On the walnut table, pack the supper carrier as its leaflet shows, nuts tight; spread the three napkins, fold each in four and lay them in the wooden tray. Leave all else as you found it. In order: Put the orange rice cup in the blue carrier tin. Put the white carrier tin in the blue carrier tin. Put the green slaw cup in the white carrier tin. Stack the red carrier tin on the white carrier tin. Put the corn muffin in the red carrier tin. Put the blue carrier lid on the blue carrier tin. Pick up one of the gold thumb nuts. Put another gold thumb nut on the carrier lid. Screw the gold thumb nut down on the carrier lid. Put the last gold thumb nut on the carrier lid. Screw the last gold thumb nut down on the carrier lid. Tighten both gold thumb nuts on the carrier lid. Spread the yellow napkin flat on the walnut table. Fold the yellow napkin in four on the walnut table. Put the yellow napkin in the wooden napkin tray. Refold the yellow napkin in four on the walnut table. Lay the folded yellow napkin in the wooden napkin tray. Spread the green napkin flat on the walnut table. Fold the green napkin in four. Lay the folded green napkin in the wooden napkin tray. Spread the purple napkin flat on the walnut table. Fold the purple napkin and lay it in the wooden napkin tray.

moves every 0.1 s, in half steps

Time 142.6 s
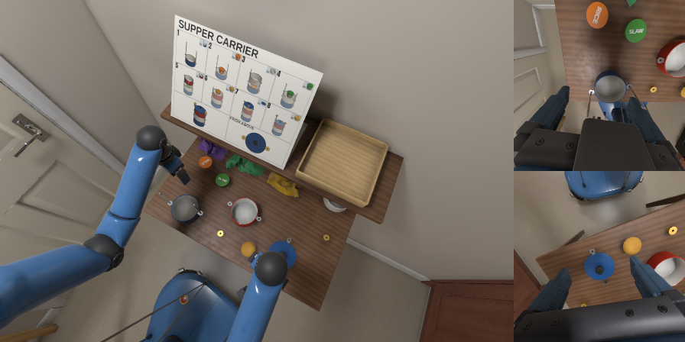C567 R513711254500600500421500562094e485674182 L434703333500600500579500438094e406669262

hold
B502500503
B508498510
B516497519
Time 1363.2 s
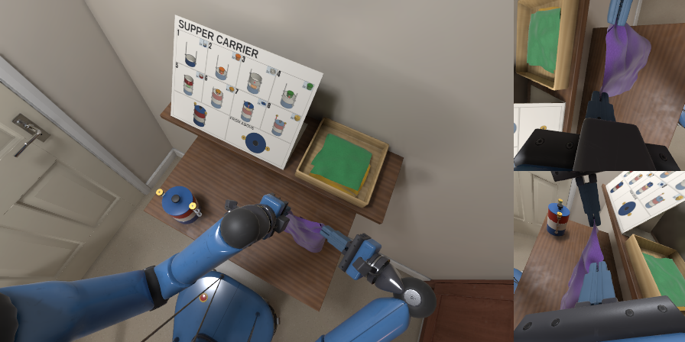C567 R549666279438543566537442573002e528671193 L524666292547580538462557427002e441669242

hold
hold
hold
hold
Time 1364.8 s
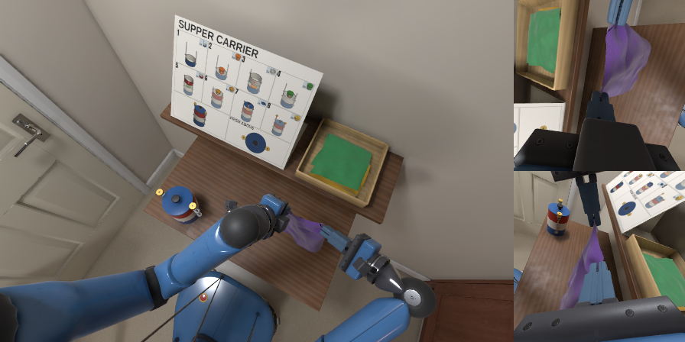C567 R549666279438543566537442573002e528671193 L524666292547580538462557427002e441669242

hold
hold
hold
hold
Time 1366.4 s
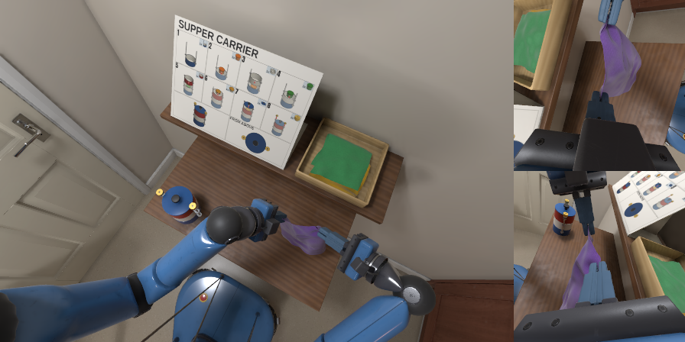C567 R547667278436546562533444576002e529671194 L522674288560576525469552420002e430672238

R493502497499496497500 L495520491490502489500
R494500495 L496520489490504489500
R495500496498496499500 L496518489488504488500
R495502497498496499500 L496518489488504488500
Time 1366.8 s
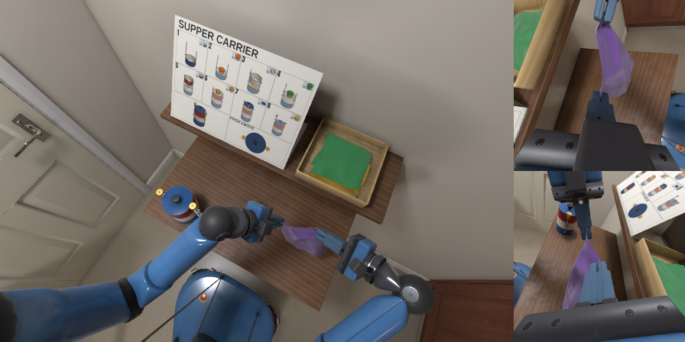C567 R546667277435547560530444577002e529671194 L522678286568572517471547417002e425673235

R495502497498496499500 L498518490485504489500
R495500497498496499500 L502520490483506490500
R495500497498496499500 L504518491480510491500
R495502497499496497500 L505518489478512490500
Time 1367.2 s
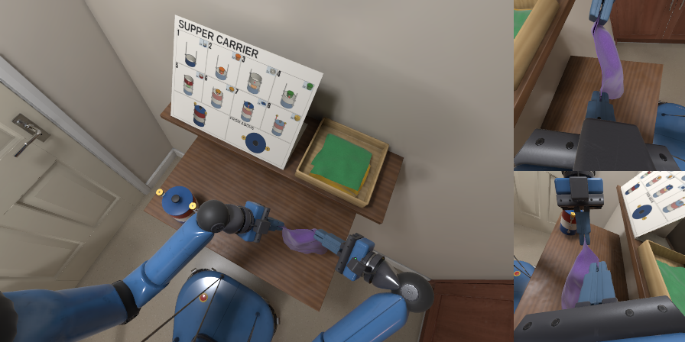C567 R545668276434548557527444579002e529671194 L522682284574568504470538413002e422673234

R495502496 L507518490476514491500
R495502496498496499500 L509518491476514491500
R495500497498496499500 L509516491476514491500
R495500497498496499500 L507518490474516490500
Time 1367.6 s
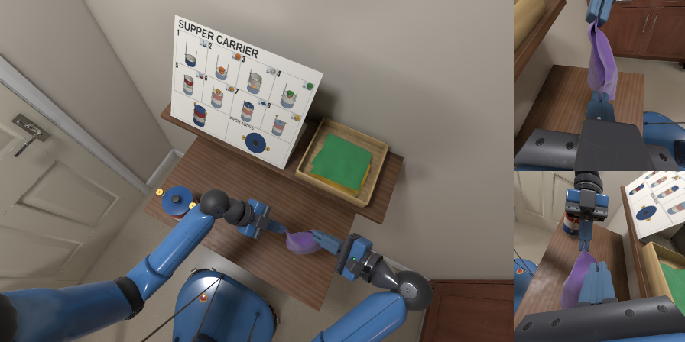C567 R544668276433549555525445580002e529671194 L524686282577562486463525410002e424673236

R493502497499496497500 L507516490474516490500
R495502497 L507516490476514491500
R495500497498496499500 L507516490475514493500
R495500496 L505512494477514492500
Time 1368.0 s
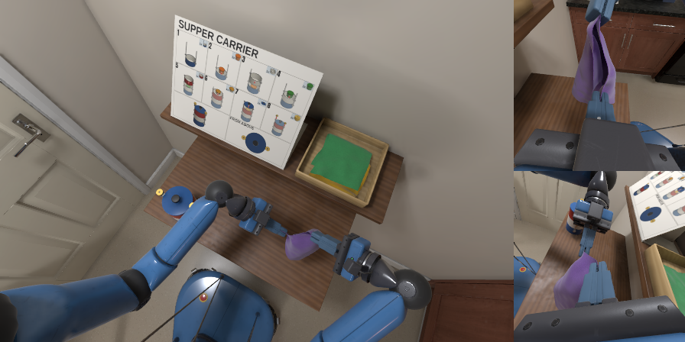C567 R542668275432551552522445581002e529671195 L526690280579550463453509412002e427672241

R495502496500496500500 L503512493479512492500
R495502497 L503510493483510494500
R496500498498498499500 L503508495486508496500
L502504496492506498500
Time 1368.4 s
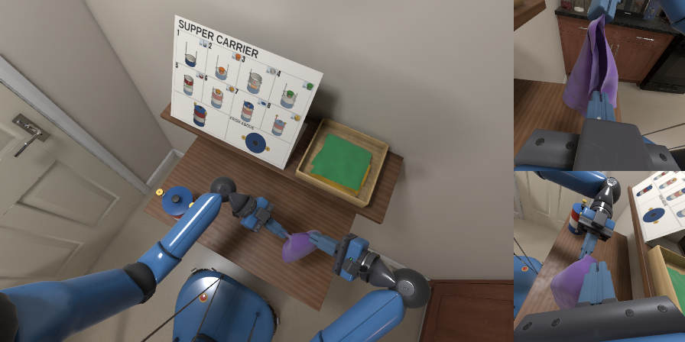C567 R542669275431552551520446582002e529671195 L526692278578541452447501415002e430671244

R498498499 L501504498496504498500
L501502498498502499500
hold
hold
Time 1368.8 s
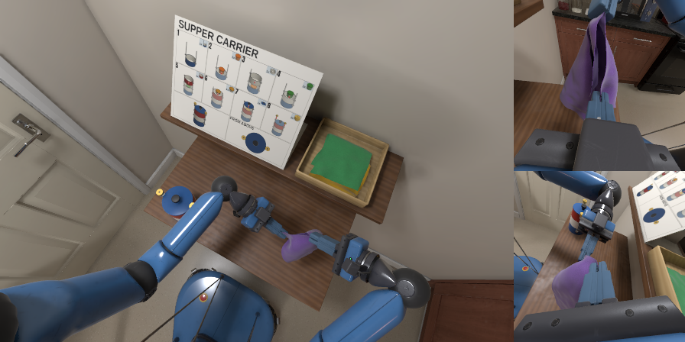C567 R542669275431552551520446582002e529671195 L527692278577540451446500416002e431671245

hold
hold
hold
hold
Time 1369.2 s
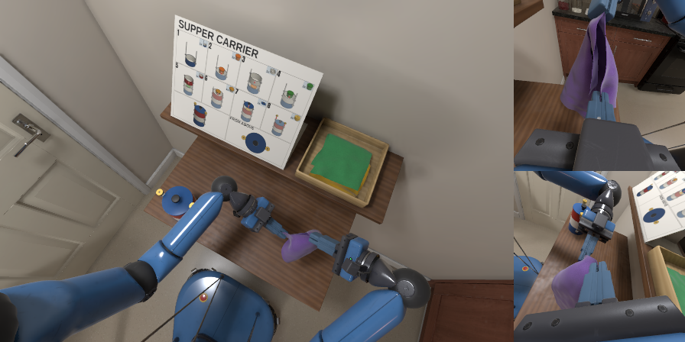C567 R542669275431552551520446582002e529671195 L527692278577540451446500416002e430671245

hold
hold
hold
hold
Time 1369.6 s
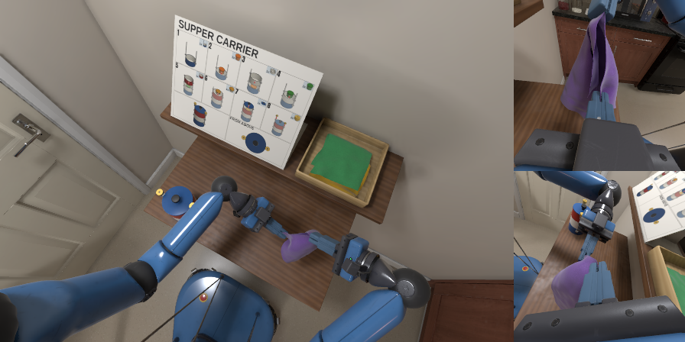C567 R542669275431552551520446582002e529671195 L527692278577540451446500416002e430671245

hold
hold
hold
hold
hold
